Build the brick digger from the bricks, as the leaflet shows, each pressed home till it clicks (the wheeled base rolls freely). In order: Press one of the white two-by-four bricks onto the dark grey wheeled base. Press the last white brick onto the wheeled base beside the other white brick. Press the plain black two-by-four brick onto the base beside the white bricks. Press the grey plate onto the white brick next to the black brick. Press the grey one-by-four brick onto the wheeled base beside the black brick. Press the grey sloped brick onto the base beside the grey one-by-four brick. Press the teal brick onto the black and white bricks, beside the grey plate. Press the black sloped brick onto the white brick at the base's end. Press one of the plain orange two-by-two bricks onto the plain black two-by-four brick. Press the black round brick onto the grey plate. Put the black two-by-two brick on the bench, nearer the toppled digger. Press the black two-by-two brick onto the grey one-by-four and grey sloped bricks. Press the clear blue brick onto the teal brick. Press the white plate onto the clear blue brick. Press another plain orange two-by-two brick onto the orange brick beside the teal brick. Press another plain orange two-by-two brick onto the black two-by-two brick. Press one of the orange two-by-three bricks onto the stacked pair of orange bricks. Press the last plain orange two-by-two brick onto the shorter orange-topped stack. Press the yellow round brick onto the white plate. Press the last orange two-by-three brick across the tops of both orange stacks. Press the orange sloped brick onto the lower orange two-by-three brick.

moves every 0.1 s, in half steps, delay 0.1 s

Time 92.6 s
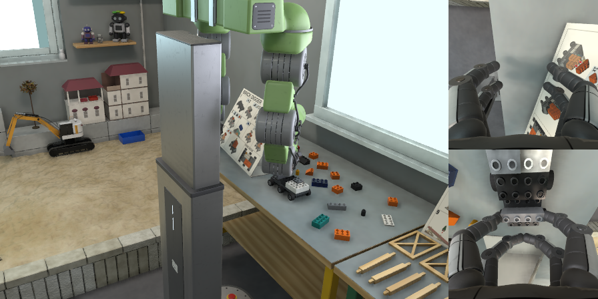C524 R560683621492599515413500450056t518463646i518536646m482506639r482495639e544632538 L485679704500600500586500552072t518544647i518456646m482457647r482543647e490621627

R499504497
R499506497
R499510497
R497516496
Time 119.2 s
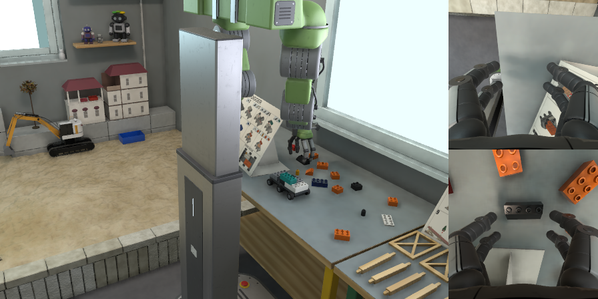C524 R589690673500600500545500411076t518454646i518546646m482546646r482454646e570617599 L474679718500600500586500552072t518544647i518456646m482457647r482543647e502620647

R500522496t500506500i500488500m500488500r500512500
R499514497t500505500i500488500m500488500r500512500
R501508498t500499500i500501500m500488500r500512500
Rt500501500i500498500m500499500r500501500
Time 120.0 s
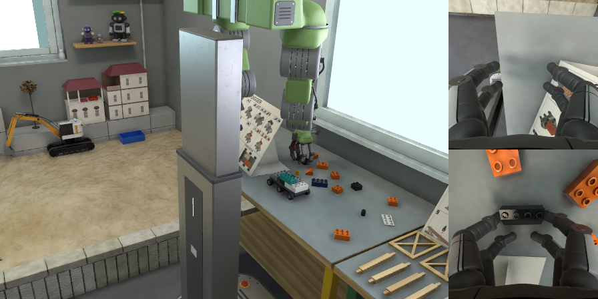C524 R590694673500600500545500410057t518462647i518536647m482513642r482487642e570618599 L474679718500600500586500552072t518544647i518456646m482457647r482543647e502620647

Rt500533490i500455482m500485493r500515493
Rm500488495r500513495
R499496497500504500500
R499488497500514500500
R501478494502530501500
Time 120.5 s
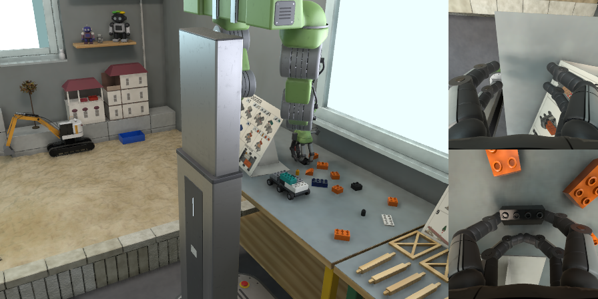C524 R589694673500600500544500410057t518463646i518536646m482506639r482495639e570618599 L474679718500600500586500552072t518544647i518456646m482457647r482543647e502620647

R502474488502556501500
R504474480500578500500
R506474472500592500500
R508476464500598500500
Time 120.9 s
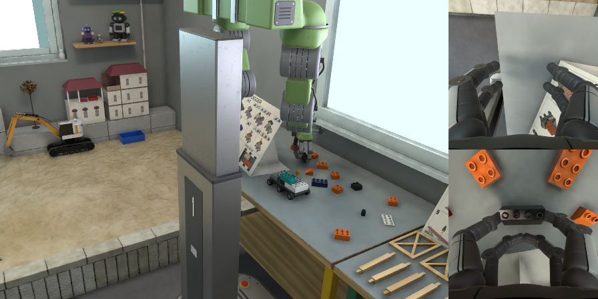C524 R590689671500600501508501400057t518463646i518536646m482506640r482495639e569620596 L474679718500600500586500552072t518544647i518456646m482457647r482543647e502620647

R512476456499602502500
R514476453499602502500
R514476448497602501500
R516476445497602501500
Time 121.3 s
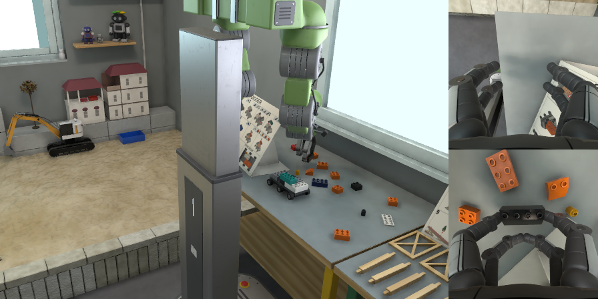C524 R592684663500600501440501420057t518463646i518536646m482506640r482495639e569624588 L474679718500600500586500552072t518544647i518456646m482457647r482543647e502620647

R516476440499602502500
R517476439499602502500
R516478436497602501500
R518478437497602501500
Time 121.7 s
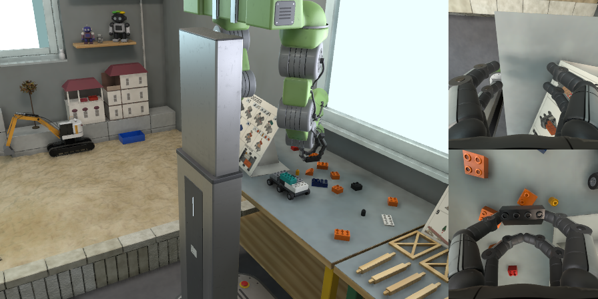C524 R596679651500600501402500481056t518463646i518536646m482506640r482495639e568627579 L474679718500600500586500552072t518544647i518456646m482457647r482543647e502620647

R519478435497602501500
R519478435499600502500
R517480434499600502500
R517482434497602501500
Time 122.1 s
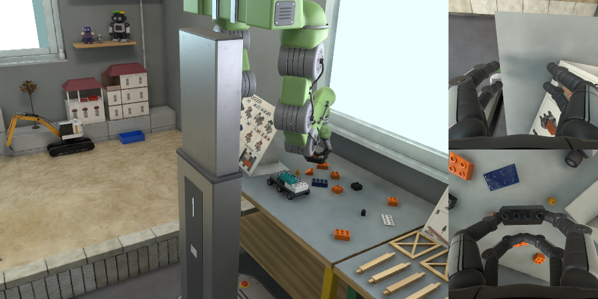C524 R599675638500600501414499552056t518463646i518536646m482506640r482495639e567630570 L474679718500600500586500552072t518544647i518456646m482457647r482543647e502620647

R518482437497602501500
R517482439497602501500
R516482440499602502500e489494469 Le500502500
R516484445500602500500
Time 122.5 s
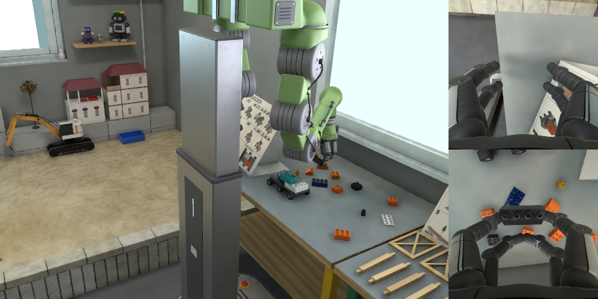C524 R603671625500600501471499596056t518463646i518536646m482506640r482495639e565632562 L474679718500600500586500552072t518544647i518456646m482457647r482543647e502620647

R516486449498602499500
R514488453497600501500
R510488460499596502500
R508490468500588500500
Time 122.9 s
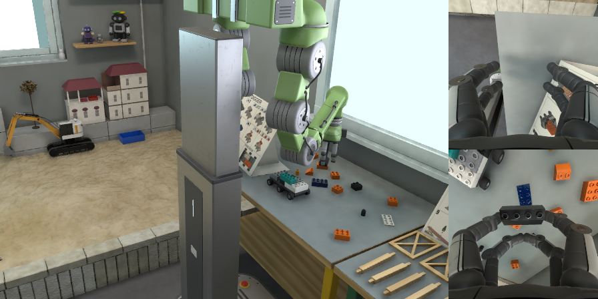C524 R606668615500600501543499590056t518463646i518536646m482506640r482495639e562632557 L474679718500600500586500552072t518544647i518456646m482457647r482543647e502620647

R505494478500568500500
R503498486499544502500
R502498492499522502500
hold
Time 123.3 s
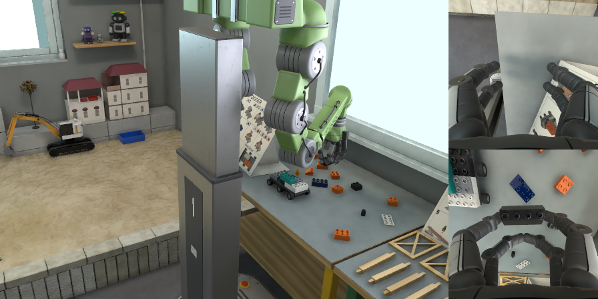C524 R607666610500600501581500558056t518463646i518536646m482506640r482495639e561632555 L474679718500600500586500552072t518544647i518456646m482457647r482543647e502620647

hold
hold
hold
B499500500
B492500500
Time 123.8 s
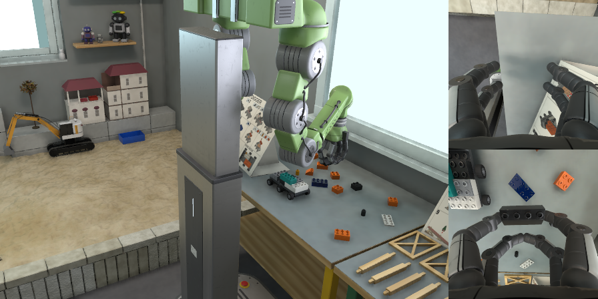C524 R607666610500600500583500555056t518463646i518536646m482506640r482495639e561632555 L474679718500600500586500552072t518544647i518456646m482457647r482543647e502620647

B478500499
B462500498
B450500497
R487494491 B444501497
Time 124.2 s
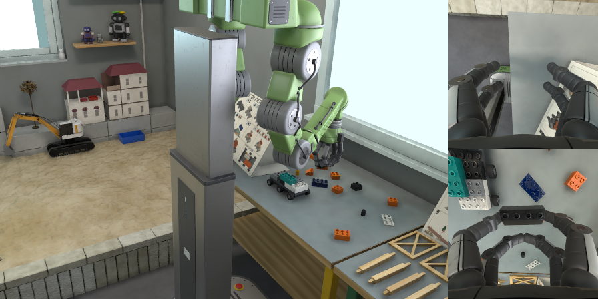C524 R600667605499600500583501555056t518463646i518536646m482506640r482495639e554632550 L466679714499600499586501551072t518544647i518456646m482457647r482543647e495620643

R492496494501500498500 B445501498
B452501498
R511504506 B464500498
B480500499
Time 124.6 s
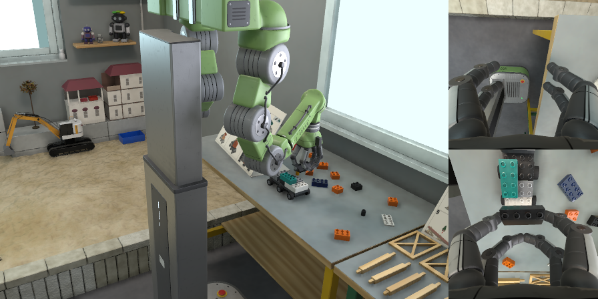C524 R578665592501600501584499555056t518463646i518536646m482506640r482495639e535632539 L445679702501600500586499551072t518544647i518456646m482457647r482543647e476620632

hold
hold
hold
hold
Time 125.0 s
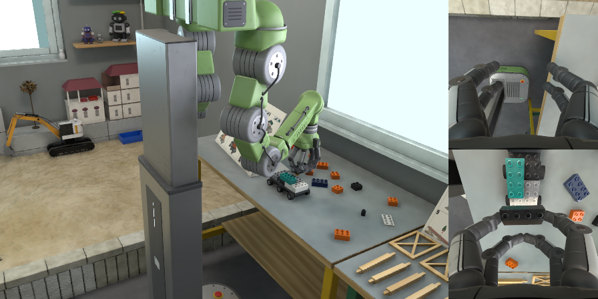C524 R577666592500600500584500554056t518463646i518536646m482506640r482495639e530632537 L445679702500600500586500551072t518544647i518456646m482457647r482543647e472620630

hold
hold
hold
hold
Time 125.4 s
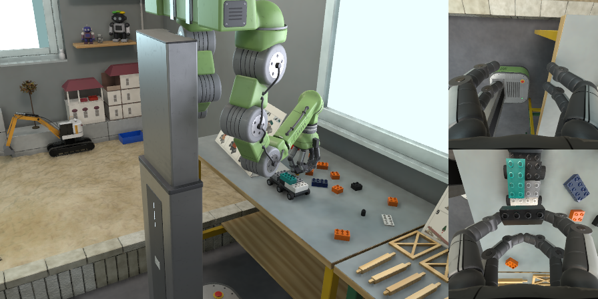C524 R576666591500600500584500555056t518463646i518536646m482506640r482495639e530632537 L444679701500600500586500551072t518544647i518456646m482457647r482543647e472620630

hold
R504518500500504500500
R503536499500510500500e499516497
R501544498500510500500
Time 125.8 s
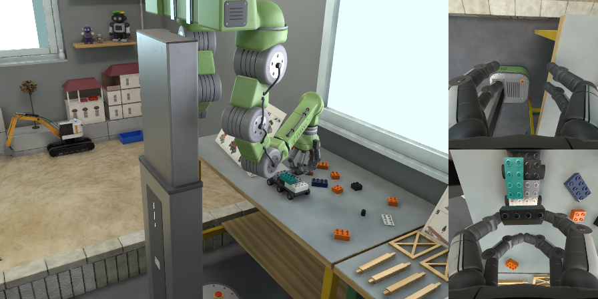C524 R577669592500600500585500553056t518463646i518536646m482506640r482495639e530633537 L445679702500600500586500551072t518544647i518456646m482457647r482543647e472620630

R499540497
R501522498
R501506498
Ri499455482m500487493
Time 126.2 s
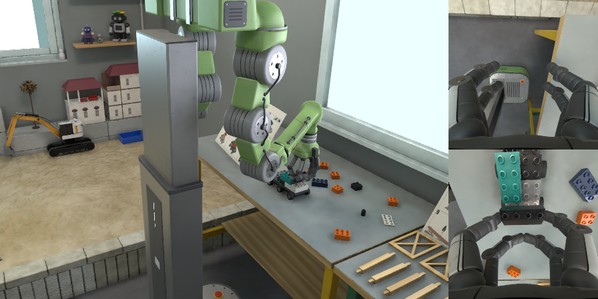C524 R578675592500600500587500550056t518463646i518536646m482506640r482495639e530636536 L444679701500600500586500551072t518544647i518456646m482457647r482543647e472621630

Ri499455482
Ri499455482
Ri499455482
R497500496i499455482
Ri499455482
Ri499455482
Ri499455482
Ri499455482
Ri499455482
R498500499i499455482
R497502501i499455482
